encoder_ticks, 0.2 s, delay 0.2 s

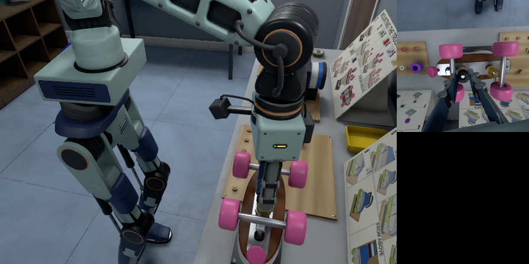R joints -112 -56 -127 75 -45 70 -20, 494 -376 255, 0 0 -100, -13 99 0, 26. Torso joints 438. Base. Camera 462 -741 684, -17 76 -63, 98 18 -4
774,1414,603,2905,1539,2847,1815,26,438,0,0,2048

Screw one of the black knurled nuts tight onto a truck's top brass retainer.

777,1409,609,2905,1531,2843,2409,0,438,0,0,2048
